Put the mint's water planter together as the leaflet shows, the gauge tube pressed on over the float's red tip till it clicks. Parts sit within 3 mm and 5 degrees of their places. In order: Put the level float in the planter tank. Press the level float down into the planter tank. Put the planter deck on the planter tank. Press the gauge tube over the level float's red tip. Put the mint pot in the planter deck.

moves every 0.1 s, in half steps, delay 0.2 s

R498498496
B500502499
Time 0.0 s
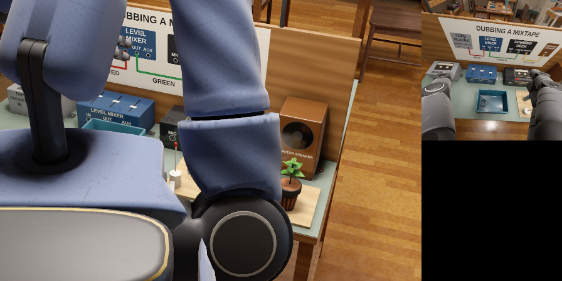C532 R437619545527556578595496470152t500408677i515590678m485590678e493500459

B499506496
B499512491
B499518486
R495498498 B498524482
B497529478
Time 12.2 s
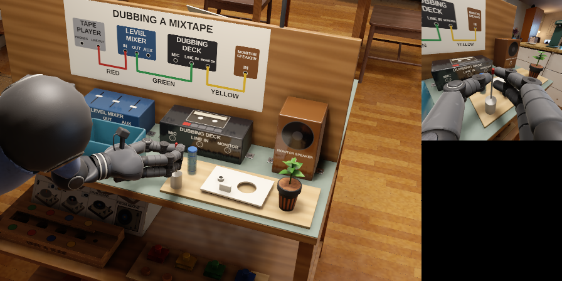C532 R488677526579514560560500420002t500488677i515514678m485513678e456583397

R496496502
hold
hold
hold
R496490500e506510490
R494482501e509516482
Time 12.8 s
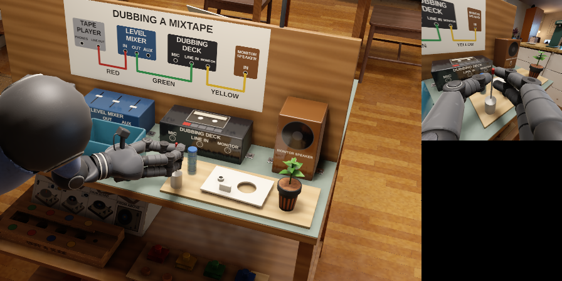C532 R488677526579514560560500420002t500488676i515514678m485513678e456583397

R488470504e503506487
R479458508e491488500
R463444516e479468520
R448434521499498498500e465454538
R433430527e453440557
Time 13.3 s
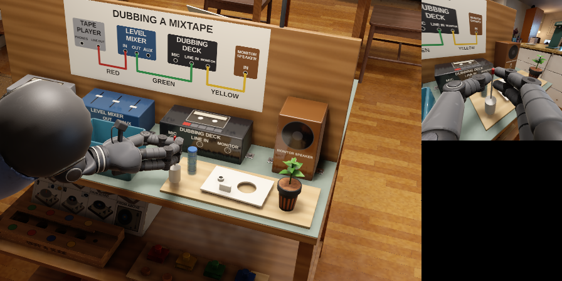C532 R486671527579514560560500420002t500488676i515514678m485513678e455583395

R419432531e441432574
R412440535497500499500e431432581
R409448537497500499500e425434582
R403460538498498501500e419438585
R399470539498496501500e420448582
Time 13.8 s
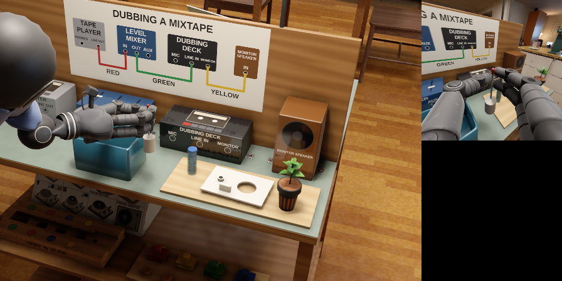C532 R465653535578514561562499422002t500488676i515514678m485513678e437563415

R400482541496496500500e427460577
R400490541495494503500e411454569
R411496538495494503500e391442555
R422498532495492503500e410454538
R442500522e458480519
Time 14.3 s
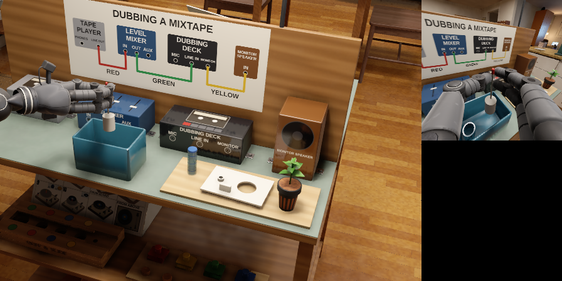C532 R442648544575517564565497424002t500488676i515514678m485513678e418551431

R468500512497496504500e491498504
R486500507
hold
hold
hold
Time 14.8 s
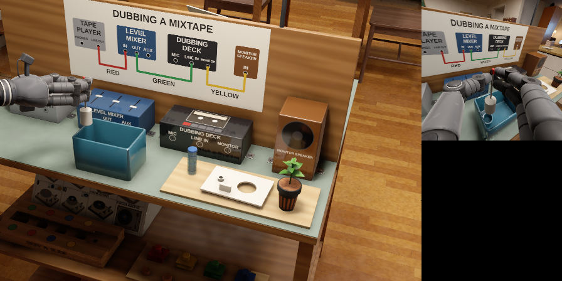C532 R429648550572520566568497427002t500488676i515514678m485513678e403544438

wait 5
R497498499
hold
hold
hold
R499504503
R503512505
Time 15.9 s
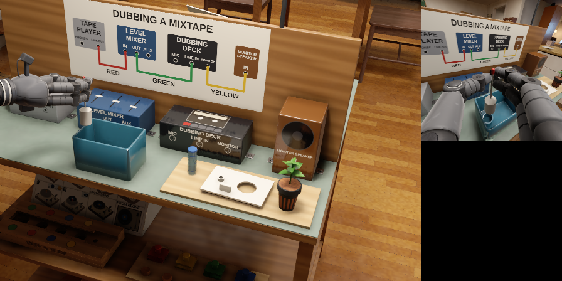C532 R429648550572520567568497427002t500488676i515514678m485513678e404544437

R507526510
R509538513
R509550513
R507556510e506530557
R501558506e496528563
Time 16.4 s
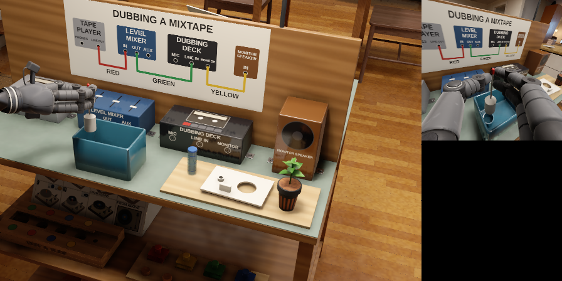C532 R432657552572521567568497427002t500488676i515514678m485513678e407549446

R496554502e471516563
R496546500e452506560
R496534500e463508547
R497528499e488514535
R499526498e501518529
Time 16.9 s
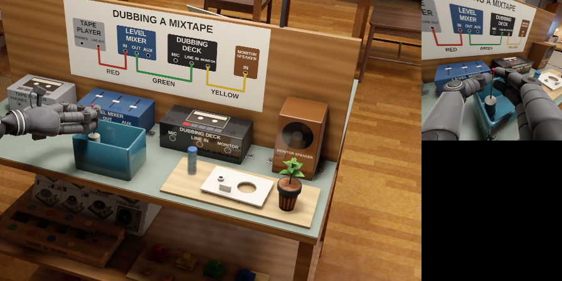C532 R432671553572520567569497427002t500488676i515514678m485513678e398553462

R497520499e502516526
R494516501e502514521
R496512502e504512516
R498508501e504508509
Re504504504
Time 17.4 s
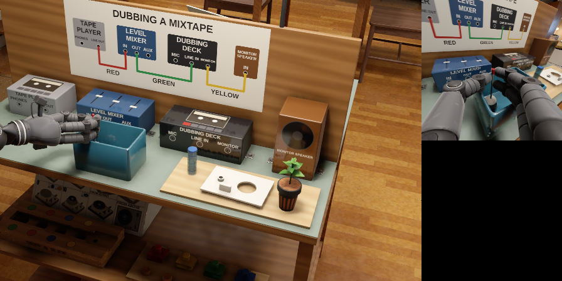C532 R432676553572520567568497427002t500488676i515514678m485513678e397556468

hold
hold
hold
Rt500501500i500499500
Rt500498500i500502500m500502500
Rt500497500i500503500m500503500
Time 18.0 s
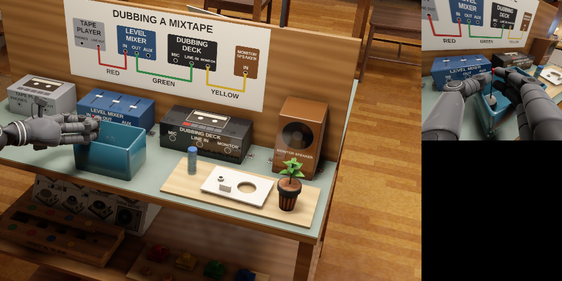C532 R433677553572521566568496427002t500488676i515514678m485513678e397556468

Rt500495500i500505500m500505500
Ri500503500m500506500
Rt500497500m500506501
Rm500507501
Rm500507501
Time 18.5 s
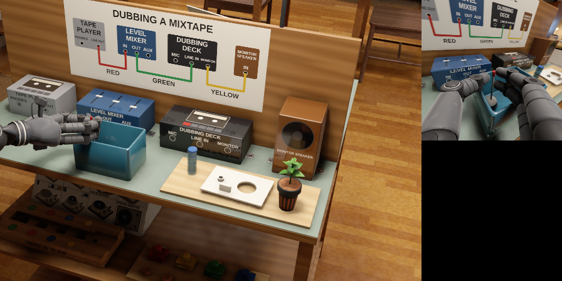C532 R432677553572521566568496427010t500484677i515518678m485515677e397556469

Rm500507501
Rm500507501
Rm500507502
Rm500508502
R495498494
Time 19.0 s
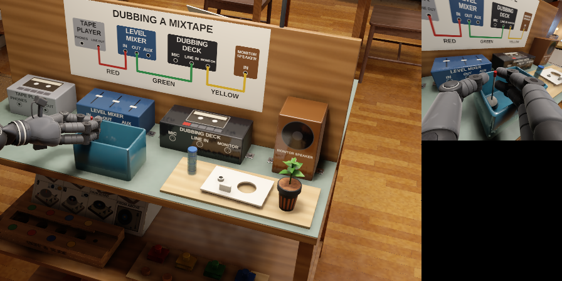C532 R432677553572521566568496427012t500483677i515518678m485517677e396556469

R490494489
R487486484500500500500
R485474479499502503500
R490462476496506506500t500490500i500508500m500508500
R504456476492512511500t500482500i500516500m500513499
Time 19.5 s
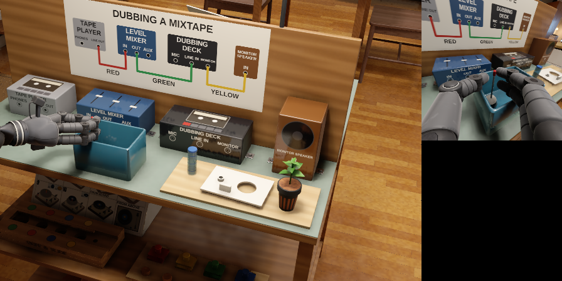C532 R431675551572521566568496427015t500483677i515518678m485524679e395553465

R521458480488518517500t500475500i500524500m500519499
R538460486486520521500t500473500i500527500m500523499e549478402
R550464488485522523500t500473500i500528500m500525500e552486407
R555472488486522525500t500473500i500528500m500527500e553498422
R559480488486522525500t500476499i500526499m500525499e552508438
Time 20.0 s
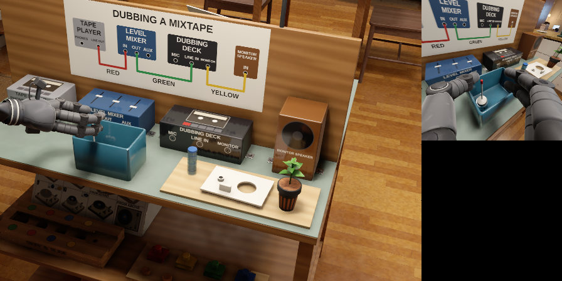C532 R437665545577537552557497418068t500454677i515544679m485546678e404546442

R564488488486522525500t500482499m500516499e548514453
R566494489488522526500e546518466
R569498490490524525500
R571504489490524525500t500499500
R572510488491522527500i500501500m500501500
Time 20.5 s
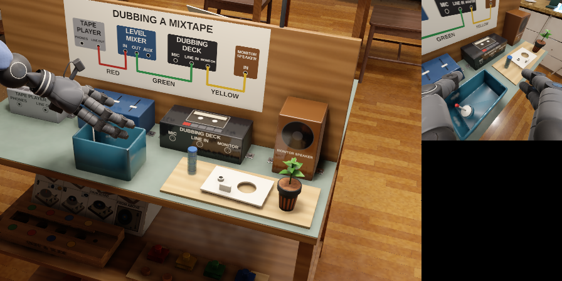C532 R454662541574561530539499408127t500424676i515573678m485574678e416549430

R576512487494522528500
R578514486496524527500
R579518487495524525500e541538506
R579520487496522527500e540540509
R579520487497522526500
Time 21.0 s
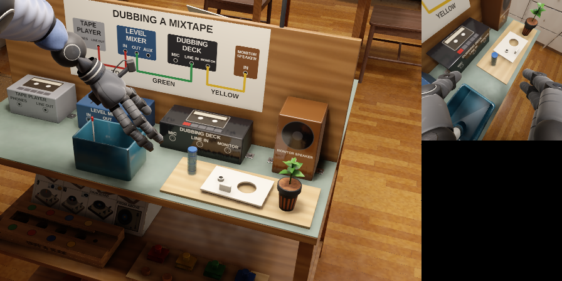C532 R475667537559580511518500402128t500424676i515574678m485574678e428558428

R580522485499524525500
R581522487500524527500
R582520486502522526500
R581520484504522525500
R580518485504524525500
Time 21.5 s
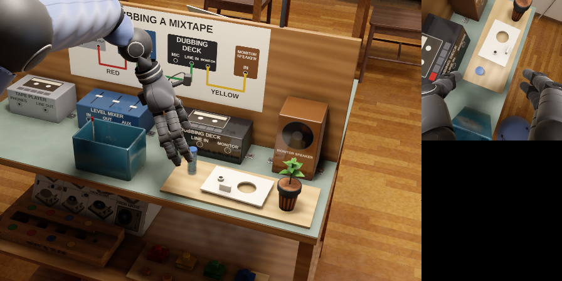C532 R497674533537593499496500400128t500424676i515574678m485574678e440571431

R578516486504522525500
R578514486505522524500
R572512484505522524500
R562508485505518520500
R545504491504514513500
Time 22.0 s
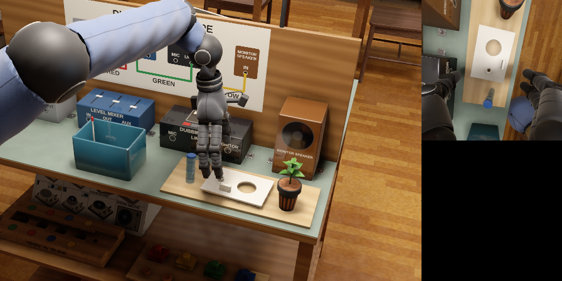C532 R519679529512599498474501403128t500424676i515574678m485574678e449586440

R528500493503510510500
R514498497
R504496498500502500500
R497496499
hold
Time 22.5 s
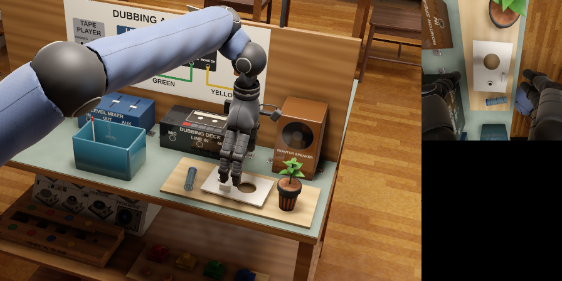C532 R529680527500600500465500406128t500424676i515574678m485574678e450592446

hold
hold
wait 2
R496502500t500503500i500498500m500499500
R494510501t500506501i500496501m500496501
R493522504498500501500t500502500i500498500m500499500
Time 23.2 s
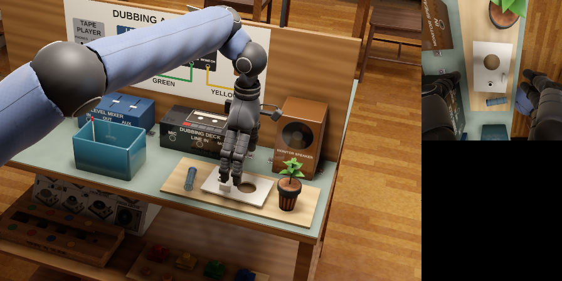C532 R529680527501600500465500406127t500424676i515574678m485574678e450592446

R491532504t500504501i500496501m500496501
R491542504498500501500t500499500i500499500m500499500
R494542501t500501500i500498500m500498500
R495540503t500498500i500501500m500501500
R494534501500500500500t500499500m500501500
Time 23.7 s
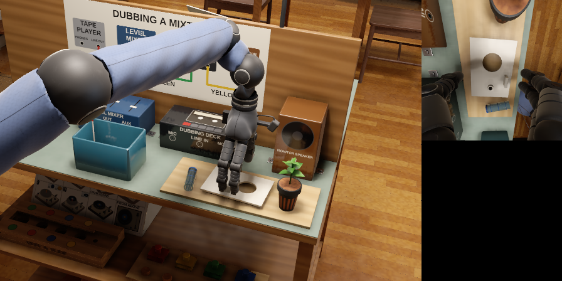C532 R528690528500600499465499406120t500428677i515570678m485571679e453597446

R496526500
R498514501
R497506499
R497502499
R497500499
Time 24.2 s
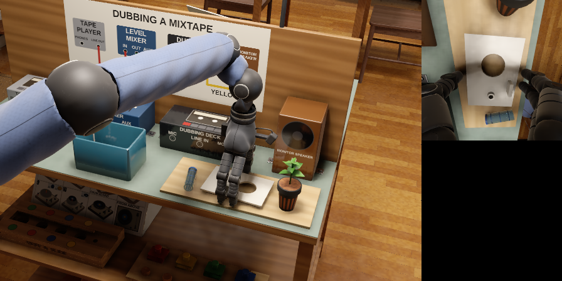C532 R527697528500600498465498406122t500427677i515571679m485572679e455600444

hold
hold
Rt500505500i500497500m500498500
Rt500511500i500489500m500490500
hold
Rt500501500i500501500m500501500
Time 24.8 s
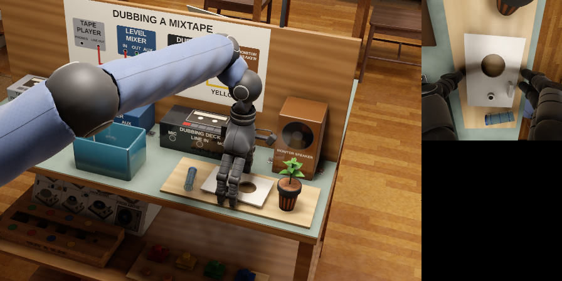C532 R527697528500600499465499406120t500428677i515570679m485571679e455600444

Rt500502501i500502500m500503500
Rt500505501i500499500m500500501
Rt500508501i500496500m500496500
Rt500509500i500493500m500493500
Rt500510500i500494500m500493500
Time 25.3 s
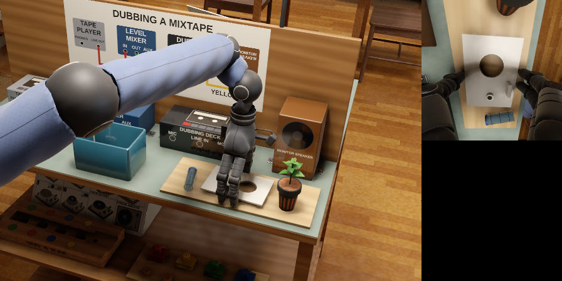C532 R528697528500600499465499406110t500433677i515565679m485566679e455600444

Rt500510500i500493500
Rt500510500m500495500
Rt500510500i500493500
R496494500t500511500m500494500
R496486500
R489468501e488490513
R482452504500498500500e483478511
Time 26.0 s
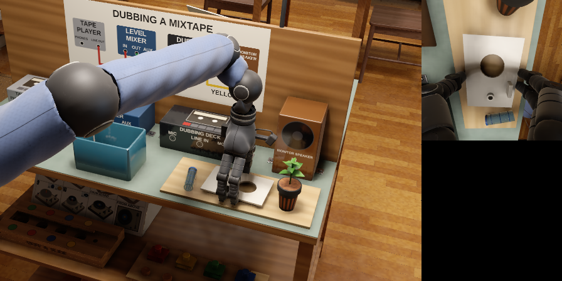C532 R527697528500600499465499406105t500436677i515563678m485564678e455600444

R470434508e479472511
R459424512e474470511
R445416516501498502500e470462511
R437418518e460450513
R430422521501498502500e454444512
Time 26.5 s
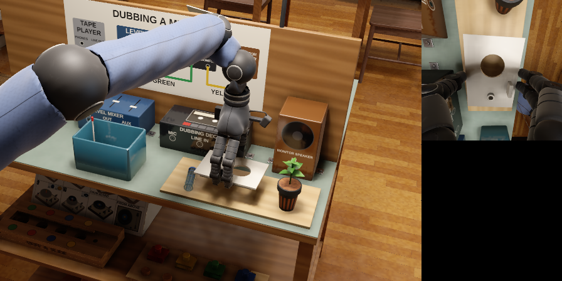C532 R520682530500600499466499406105t500436677i515564678m485564678e449588443

R421428521498496501500
R415440522498496501500
R411450524e462456496
R406460522501498502500e463456494
R400470523e476468492
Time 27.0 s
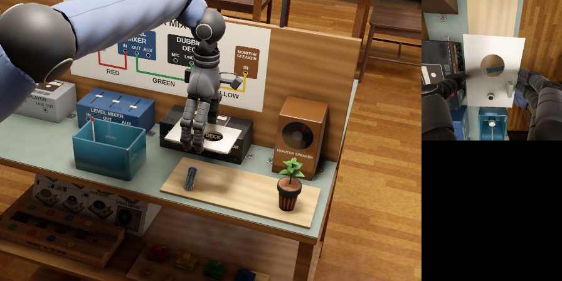C532 R500663536499600499468499405105t500436677i515564678m485564678e437572442

R398482524501498502500e487482493
R396492525
R396500525500498500500
R396502525
R394506526500498500500
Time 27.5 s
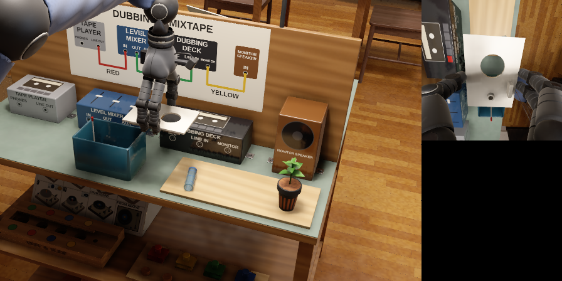C532 R473659543500600500470499405105t500436677i515564678m485564678e432565438

R396510525501496502500
R396510525
R401506525e479488517
R411502522499498503500e464476518
R422500519e475486517
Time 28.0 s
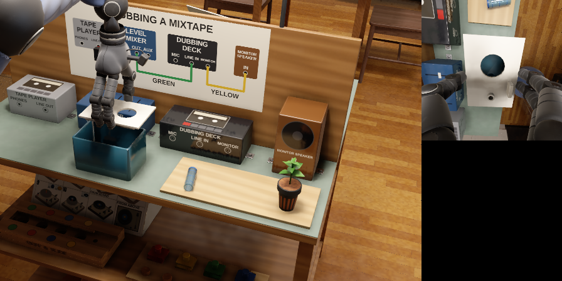C532 R445662549500600499472500404105t500436677i515564678m485564678e429563440

R445498514501498502500
R466498508
R484498504
hold
hold
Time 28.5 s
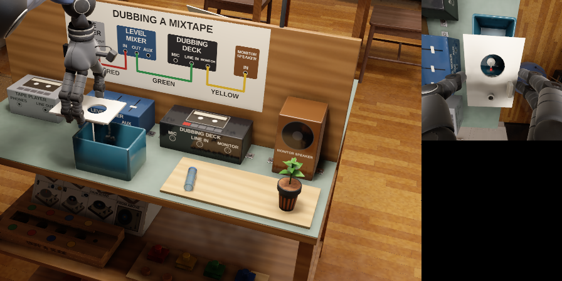C532 R430662553500600499473499404105t500436677i515564678m485564678e424560442

hold
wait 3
R504498498
R516500496
R532504493499502498500
R544506489497504499500
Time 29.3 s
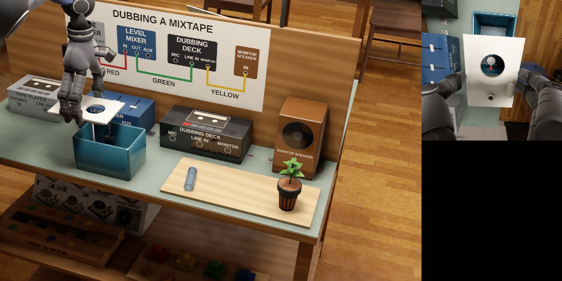C532 R431662553499600499473499404105t500436677i515564678m485564678e425561442

R546508488
R539510489
R528512493499502498500
R514512497
R502516499498500501500
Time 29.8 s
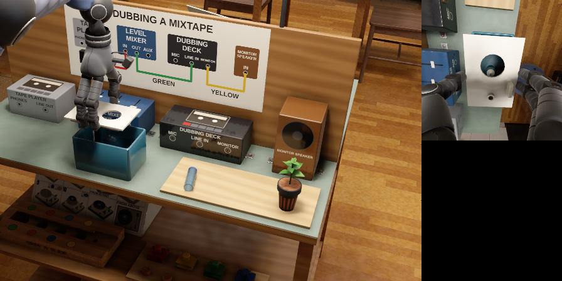C532 R442665550499600498471498404105t500436677i515564678m485564678e428563441

R497520499
R496520500496500504500
R496518500491500509500
R495514503492500511500
R496510502493500508500
